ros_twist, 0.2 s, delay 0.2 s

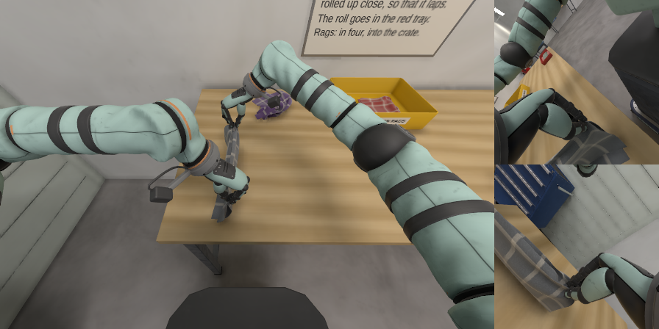R 595 44 119, 1 8 -100, 0 100 8, 0, tips 12 28 105, 18 40 105, 4 40 106. L 348 35 116, 0 9 -100, 0 100 9, 0, tips 12 -32 104, 18 -41 105, 4 -39 106. Base. Head 0 42. Camera 166 1 470, 61 0 -79, 0 -100 0

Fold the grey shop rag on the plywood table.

right_twist: {linear: {x: 0.000, y: -0.059, z: -0.048}, angular: {x: 0.18, y: 0.00, z: 0.00}}
right_gripper: {position: 0.000}
right_thumb: {thumb_x: 0.000, thumb_y: 0.000, thumb_z: 0.000}
right_index: {index_x: 0.000, index_y: 0.000, index_z: 0.000}
right_middle: {middle_x: 0.000, middle_y: 0.000, middle_z: 0.000}
left_twist: {linear: {x: 0.000, y: -0.062, z: -0.051}, angular: {x: 0.20, y: 0.01, z: 0.00}}
left_gripper: {position: 0.000}
left_thumb: {thumb_x: 0.000, thumb_y: 0.000, thumb_z: 0.000}
left_index: {index_x: 0.000, index_y: 0.000, index_z: 0.000}
left_middle: {middle_x: 0.000, middle_y: 0.000, middle_z: 0.000}
cmd_vel: {linear: {x: 0.000, y: 0.000}, angular: {z: 0.00}}
head: {pan: 0.00, tilt: 0.00}
